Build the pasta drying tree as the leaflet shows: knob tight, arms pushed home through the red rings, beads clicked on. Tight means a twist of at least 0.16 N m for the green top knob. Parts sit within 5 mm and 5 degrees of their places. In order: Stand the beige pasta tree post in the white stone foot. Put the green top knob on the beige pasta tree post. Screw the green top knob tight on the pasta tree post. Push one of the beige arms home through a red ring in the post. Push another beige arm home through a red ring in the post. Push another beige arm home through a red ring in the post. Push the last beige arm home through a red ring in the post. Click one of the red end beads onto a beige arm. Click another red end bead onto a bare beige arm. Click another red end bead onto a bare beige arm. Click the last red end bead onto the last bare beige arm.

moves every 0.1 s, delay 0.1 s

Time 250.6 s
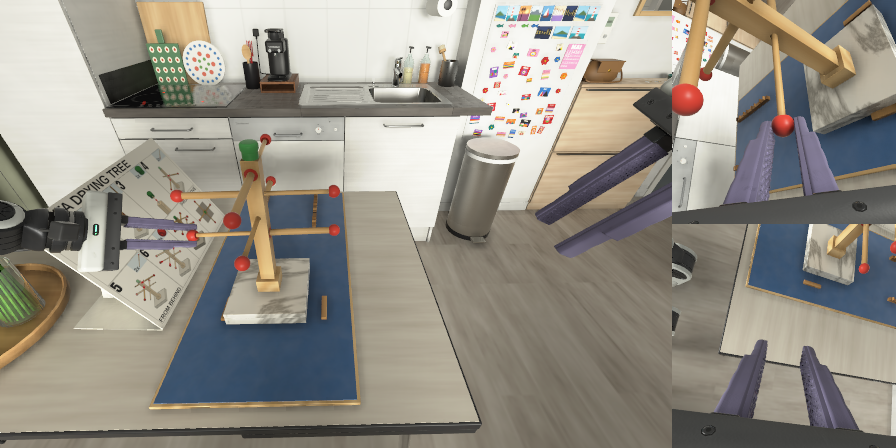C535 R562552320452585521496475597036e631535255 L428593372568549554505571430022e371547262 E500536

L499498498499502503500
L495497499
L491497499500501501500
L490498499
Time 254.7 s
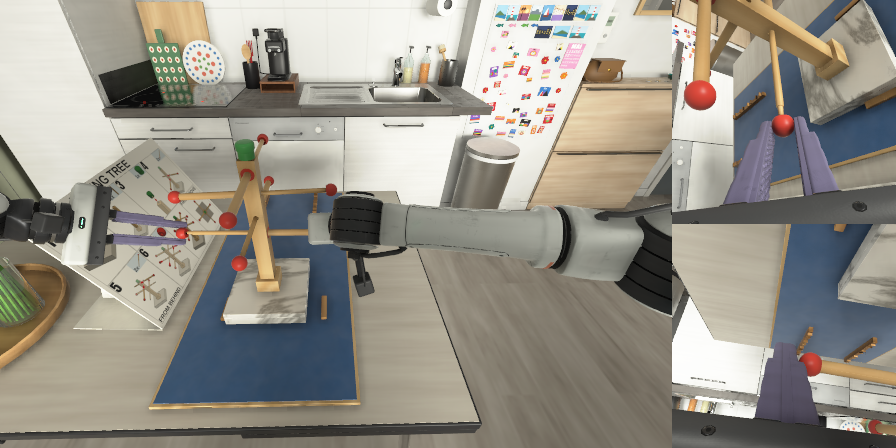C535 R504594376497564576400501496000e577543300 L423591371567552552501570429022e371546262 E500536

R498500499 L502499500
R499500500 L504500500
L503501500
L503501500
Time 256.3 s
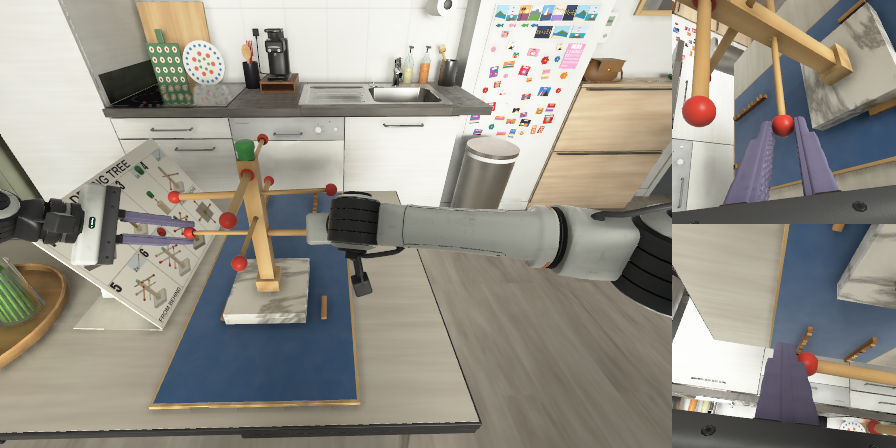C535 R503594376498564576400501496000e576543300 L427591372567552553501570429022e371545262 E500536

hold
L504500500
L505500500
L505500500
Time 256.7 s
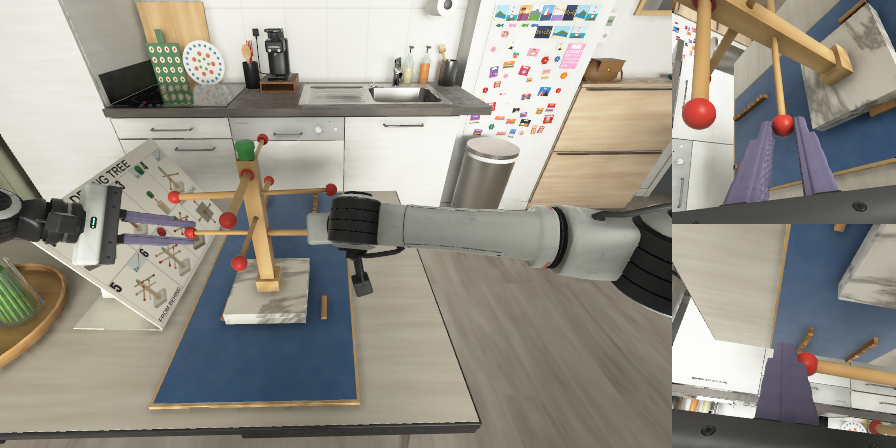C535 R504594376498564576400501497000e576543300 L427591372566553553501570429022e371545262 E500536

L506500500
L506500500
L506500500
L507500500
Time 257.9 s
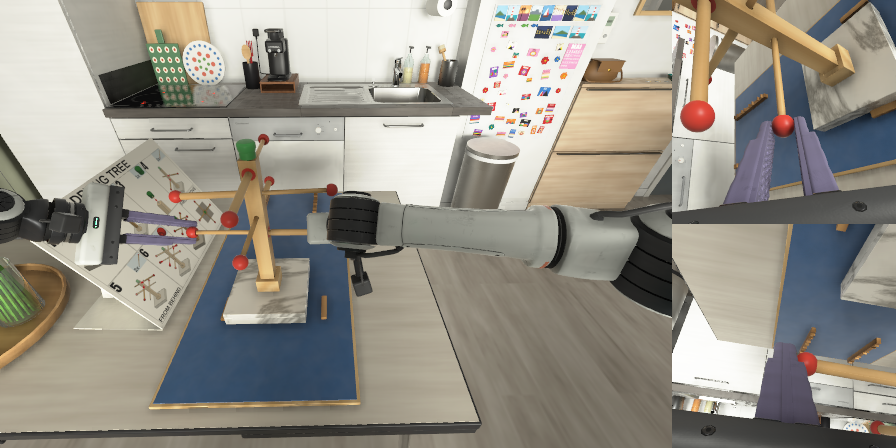C535 R504594376499564576400502497000e576543300 L428591372566553554501571429022e371545262 E500536

R489500498 L508501499
R489500498 L509501499
R489500498 Le502498505
R489500498
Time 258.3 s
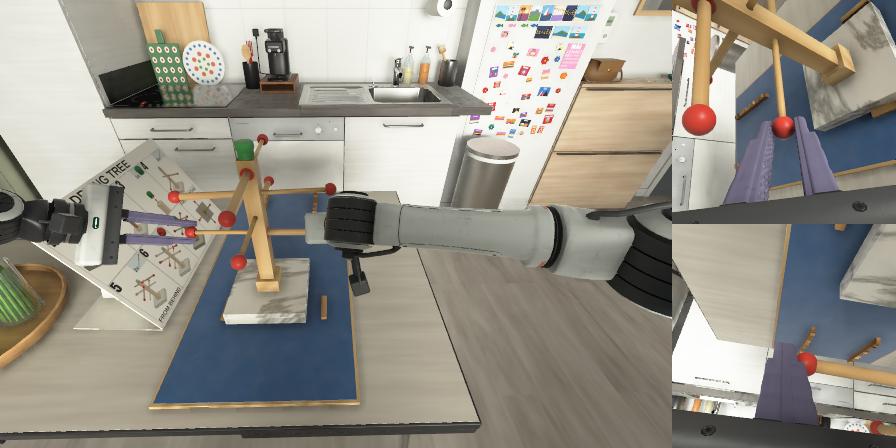C535 R504594376500564577400502498000e575543300 L428591372566552554502571430022e371545262 E500536

hold
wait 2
R491500498 L507501500
R493500498 L505501500
R494500498 L503501499
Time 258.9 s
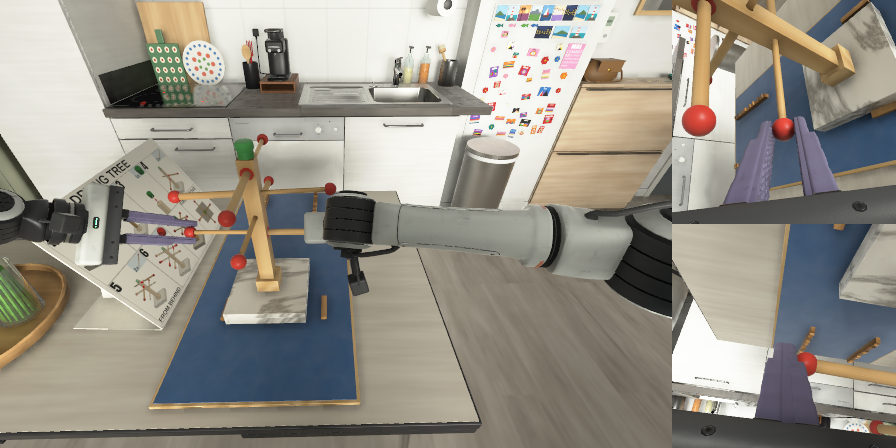C535 R503594376499564577400502498000e574543301 L428591372566552554502571429022e371544262 E500536

R496500499 L502501499
R498501499 L500500500
R500501499 L499500500
R506500500 L498500500
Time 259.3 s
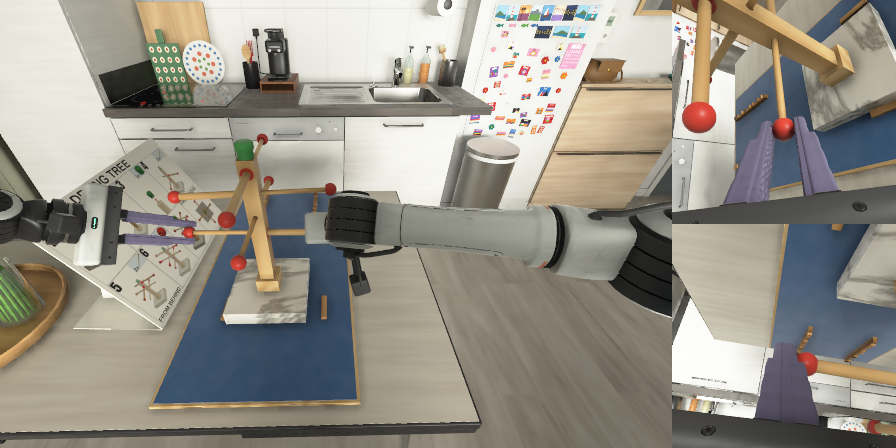C535 R503594376498564576400501496000e575543300 L428591372567552554501571429022e371545262 E500536

R512500501e510497498 L496501500
R514501501e513495497 L496500500
R512500501e511499497 L496500500
R507500501e507500498
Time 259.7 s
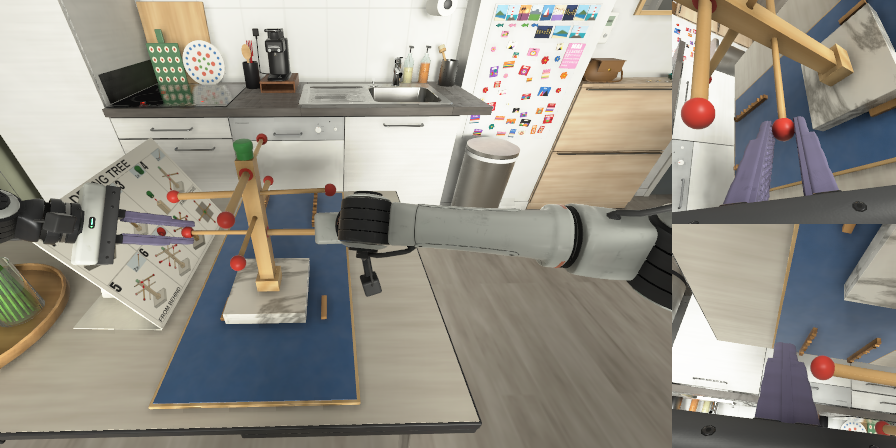C535 R507594376497564576400501496000e579542299 L427591372567552553501571429022e371545262 E500536

hold
hold
hold
hold
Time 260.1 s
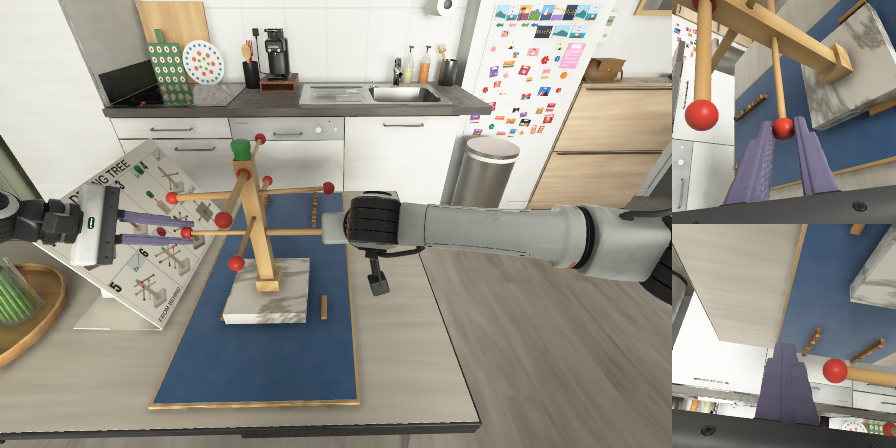C535 R509594376497564576400501496000e581542299 L427591372567552553501571429022e371545262 E500536

hold
L498500500500500500515
L498500500500500500514
hold
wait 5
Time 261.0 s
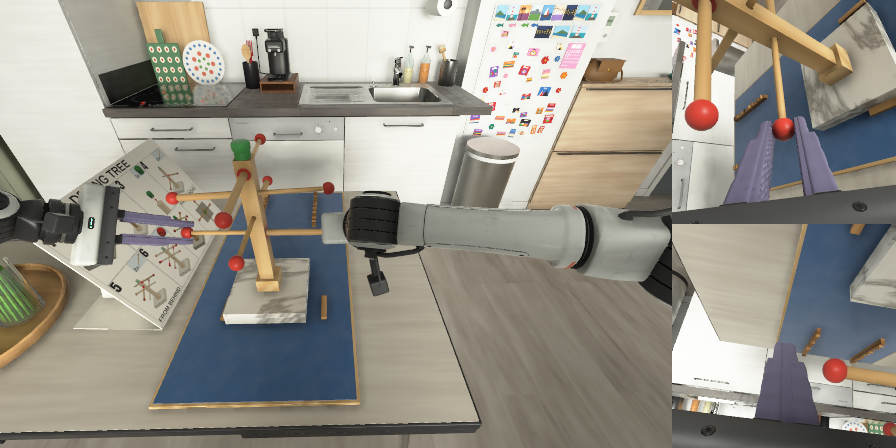C535 R509594376497564576400501496000e581542299 L426591372567552553501571429028e371545262 E500536

hold
hold
hold
hold
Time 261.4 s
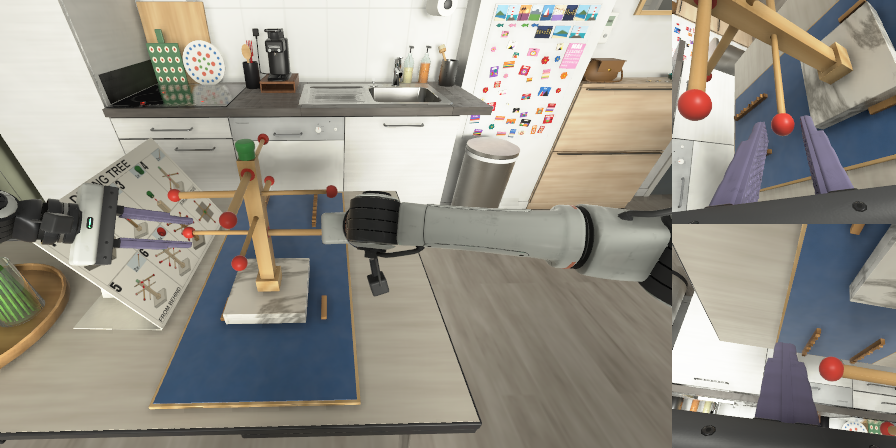C535 R509594376497564576400501496000e581542299 L426591372567552553501571429036e371545262 E500536

R503499499 L499498498
R506497498500500500540 L496496496
R512495495 L492493493
R517493493 L490491490
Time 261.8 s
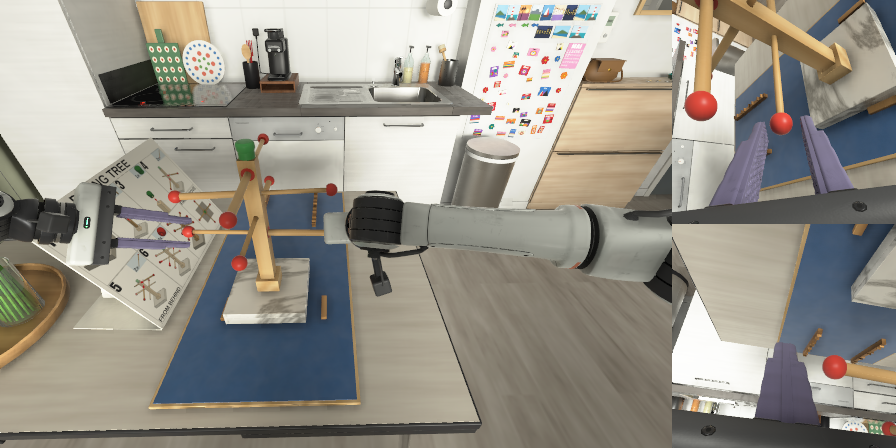C535 R510593376497564576400501496000e582542299 L425590371567552553501571429036e370545261 E500536

R519491490 L489490485
R520489487 L490491479
R519487485 L492492474
R517488486 L494493471
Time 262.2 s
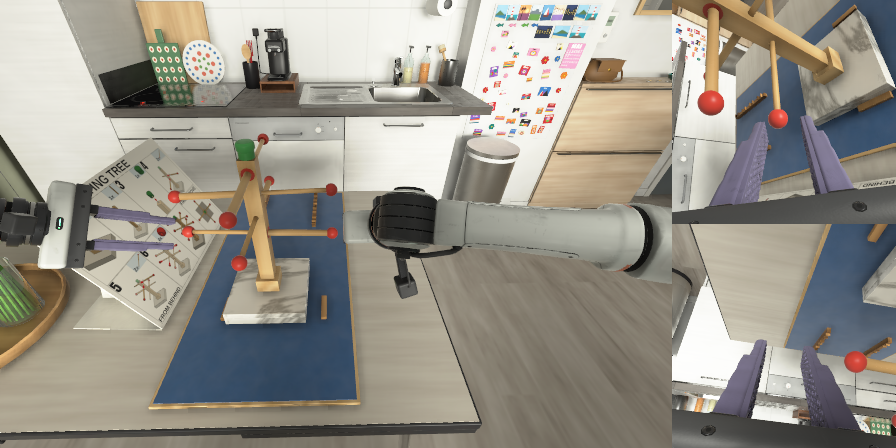C535 R518589371497564577400500496040e591540295 L421586364567552553501571429036e367543254 E500536

R512491490 L494495472
R507495494 L495496475
R503498497 L497497481
L498498488
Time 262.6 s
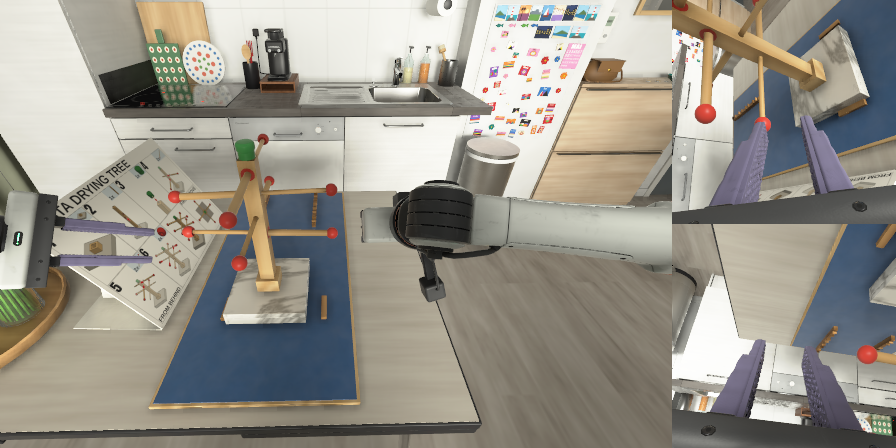C535 R524585367497564577400501496040e598538292 L418583352567552553501571429036e363541242 E500536

hold
hold
hold
hold
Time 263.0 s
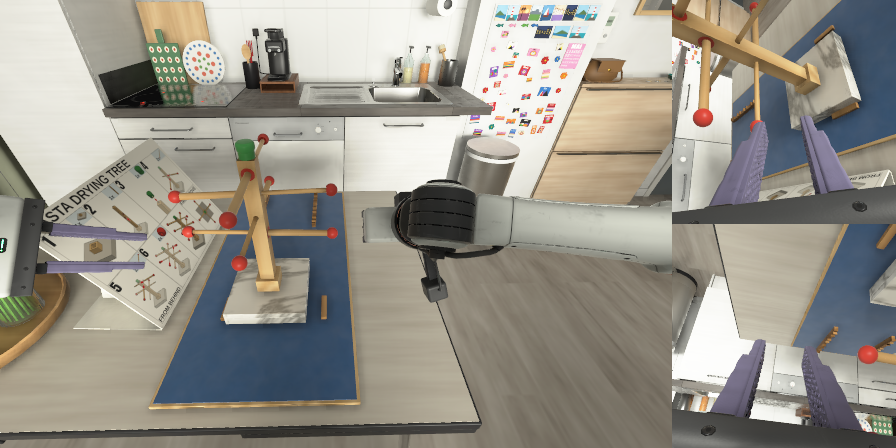C535 R524585366497564576400501496040e598538292 L417583349567552553501571429036e362540239 E500536

hold
hold
hold
hold
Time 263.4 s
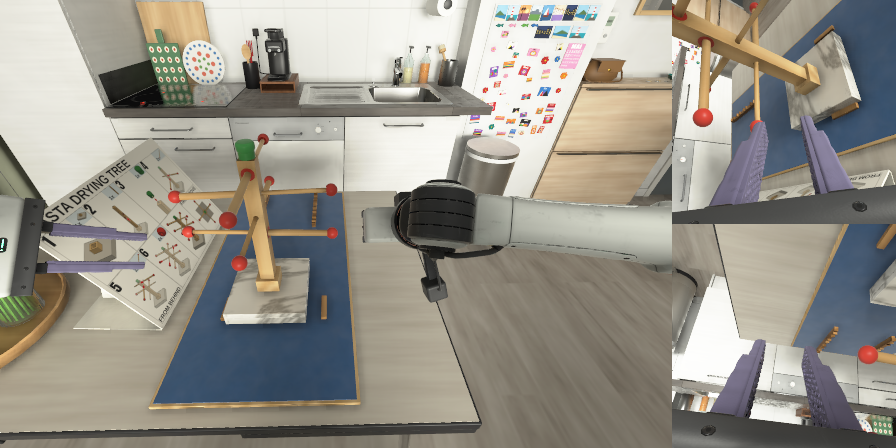C535 R524585366497564576400501496040e598538292 L417583349567552553501571429036e362541239 E500536

hold
hold
hold
hold
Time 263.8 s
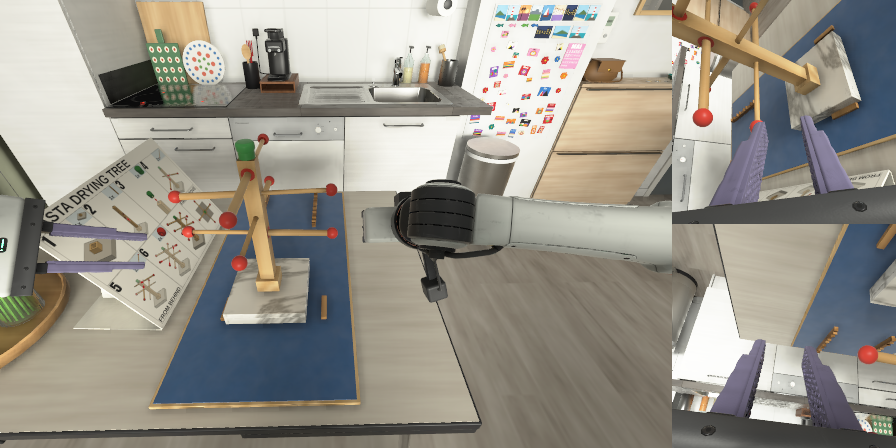C535 R524585366497564576400501496040e598538292 L417583349567552553501571429036e362541239 E500536

done
